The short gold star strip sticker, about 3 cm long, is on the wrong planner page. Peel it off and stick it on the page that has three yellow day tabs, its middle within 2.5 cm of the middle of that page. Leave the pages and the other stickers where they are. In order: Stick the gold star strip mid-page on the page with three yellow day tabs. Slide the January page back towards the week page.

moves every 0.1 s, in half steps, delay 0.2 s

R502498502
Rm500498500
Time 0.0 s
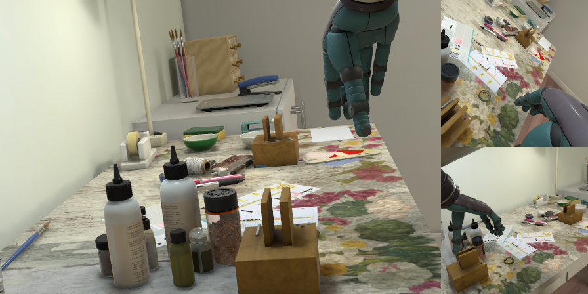C511 R530530421500600500499500600096t515488623i521606624m504606625r487607622l472604602e593451453

Ri498500500m500481499r500489501l500498501
Ri496500500m500456485r500458494l502476507
Ri495500500m502445462r502437467l506446496
Rm502460457r503450448l507440468
Ri498500500m502483470l505463455
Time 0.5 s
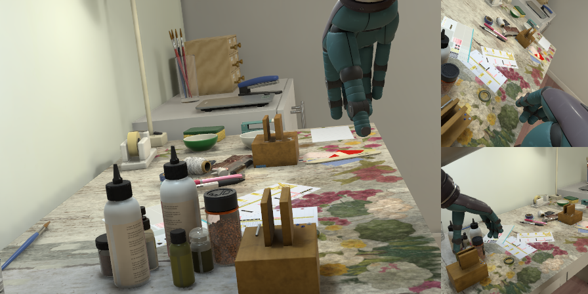C511 R530530422500600500499500600091t515488623i519605624m504583622r487589622l472597606e593451453

Rr501497480l501490465
Rm500499494l500500486
Rt500501500i500499500m500500495r500501495l500501494
R501500508t500512501i500489501
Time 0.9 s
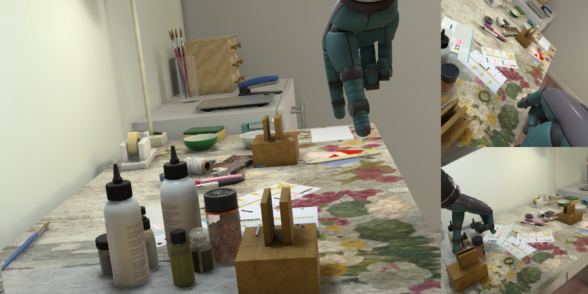C511 R530530422500600500499500600072t515488623i515605624m506543579r490539570l478538564e593451453

R499502518502498500500t500515501i500487501
R497504538504498500500t500513499i500485495
R494506557508496501500t500509495i500493497
R492508581510494501500t500506493i500495494
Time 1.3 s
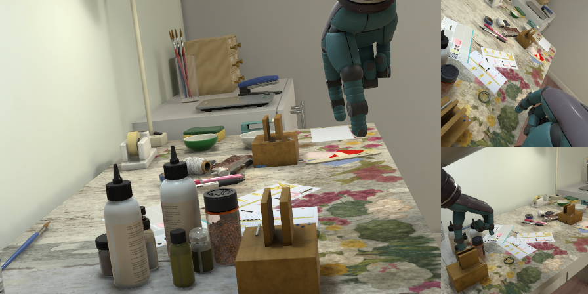C511 R530530423501600500499500600053t515501624i515593625m506543574r490540566l478539560e593451453

R489510603512492501500t500508501i500493501m500500499r500500499l500500499
R487514621514490501500t500499501i500499497m500501500r499500500l501500500
R486518633516490501500t500501498i499500500m500500501r499500500
R484522638518490501500t498499495i500503497m500500501r500500501
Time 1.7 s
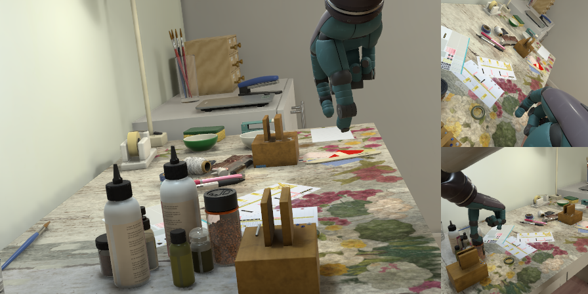C511 R528532436500600506495494600038t515510621i515583621m506543574r490540566l478539559e595450458

R484524640518490501500t499500496
R484526640518490501500i500501499
R484526640518490501500t501499500
R484530640518490501500r500500499
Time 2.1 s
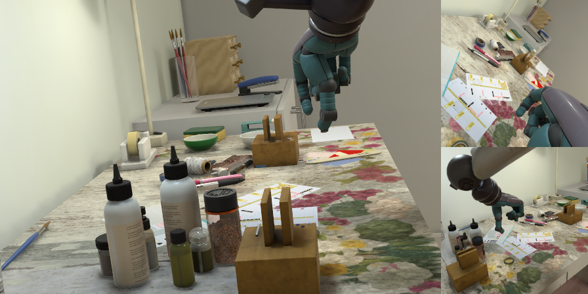C511 R525535459499599516490484598040t514509617i515585618m506543575r490540567l479539560e596448467

R482532640518490501500
R484536638518488501500
R484540636518488501500e496522534
R484544634518488501500
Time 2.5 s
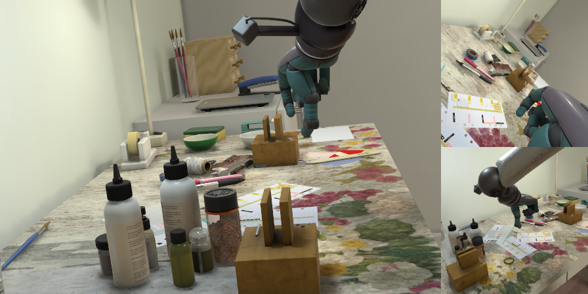C511 R522540482498597525484475595041t515508617i515586618m506543575r490540566l479539560e598450475

R482546634518490501500
R483548624518490501500
R484548613516490501500
R487544595514492501500
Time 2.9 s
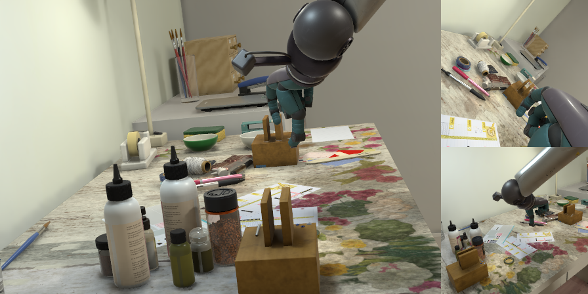C511 R519548504496594534478466591041t515508617i515586618m506543575r490540566l479539560e597453481

R490538581512494501500
R492530561508494501500
R495524544506496502500
R496514528
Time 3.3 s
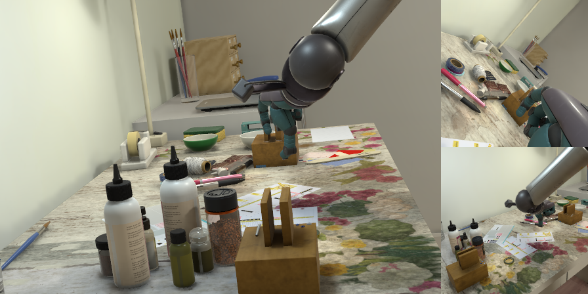C511 R516555521495591541474459587041t515508617i515586618m506543575r490540566l479539560e595460486

hold
R500500504502498502500
R502498500
hold
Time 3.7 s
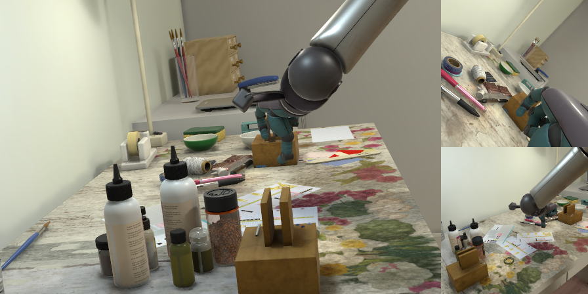C511 R515557525494590543473457586041t515508617i515586618m506543575r490540566l479539560e594463488

hold
R502510506
R505524512502502500500
R507540520
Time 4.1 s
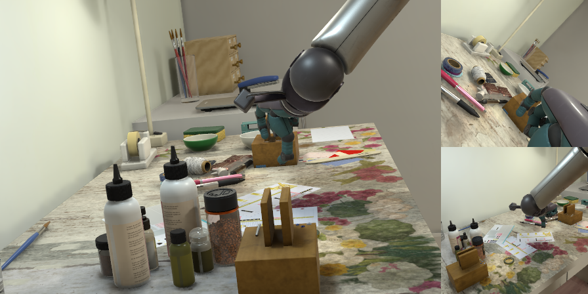C511 R515557526493590543473456586041t515508617i515586618m506543575r490540566l479539560e594463488

R508548522504500502500
R505546520
R505538514
R502526506
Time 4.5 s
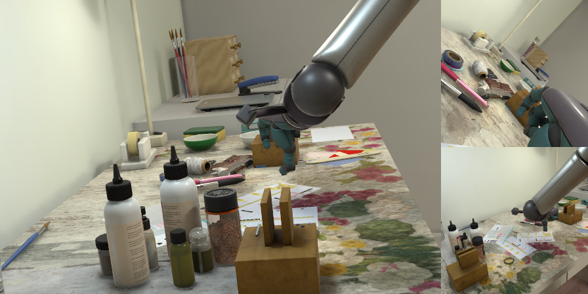C511 R516564529493589545473455585041t515508617i515586618m506543575r490540566l479539560e593467489

R502520502
R502514500
R502510500
hold
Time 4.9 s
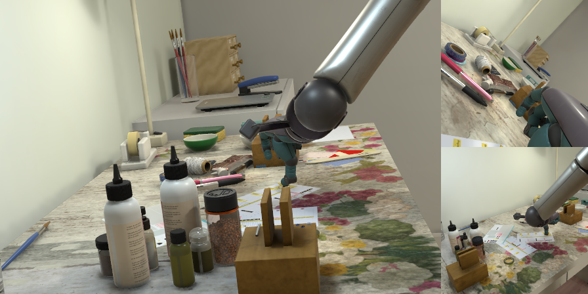C511 R516569530492589545473454585041t515508617i515586618m506543575r490540566l479539560e592471489

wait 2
R502498498
R500494498
Rt500498500
R498496500
R500498502t500499500
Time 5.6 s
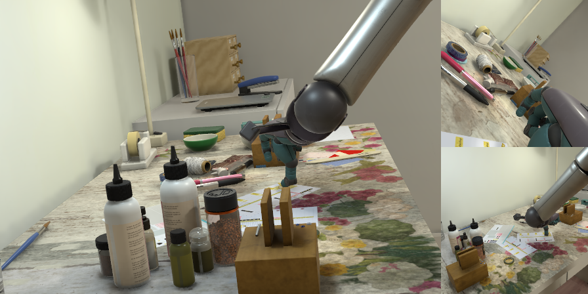C511 R516569530492589545473455585041t515509617i515586618m506543575r490540566l479539560e592472489

R500502502t500501500
R502502502t500501500
hold
hold
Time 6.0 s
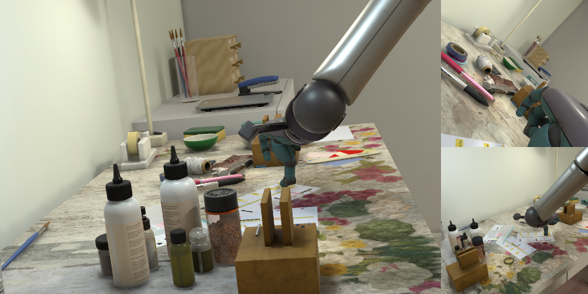C511 R516569530492589545473455585042t515508617i515586618m506543575r490540566l479539560e591472489

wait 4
R501500508
R499500514
hold
hold
R500496504
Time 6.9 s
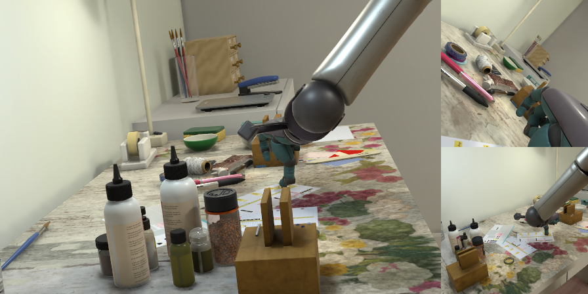C511 R516569531492589545473455585041t515509617i515586618m506543575r490540566l479539560e592472490

R500494502
hold
R502494498
hold
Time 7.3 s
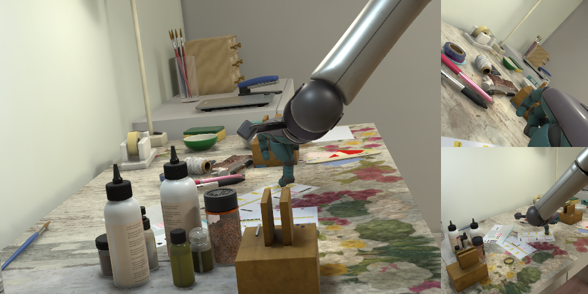C511 R515569532492589545473455585041t515509617i515586618m506543575r490540566l479539560e592472490

hold
hold
hold
hold
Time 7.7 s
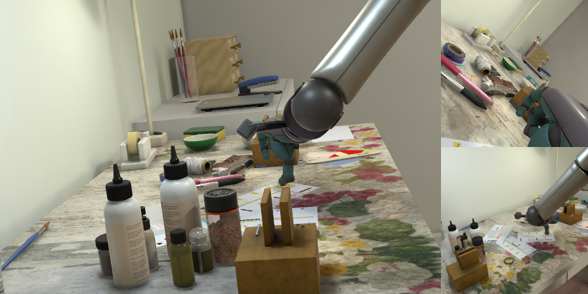C511 R515569532492589545473454585041t515509617i515586618m506543575r490540566l479539560e592472490

R504496498
hold
hold
hold
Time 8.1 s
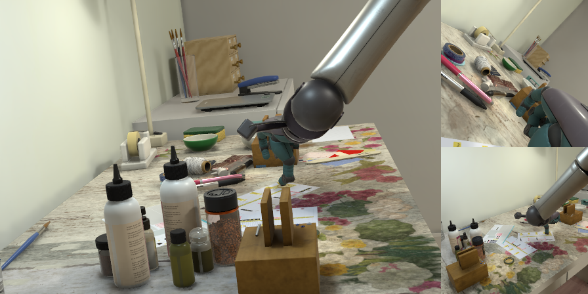C511 R515568532492589545473454585041t515509617i515586618m506543575r490540566l479539560e592472490

hold
R504498496
R504500494
R504502494
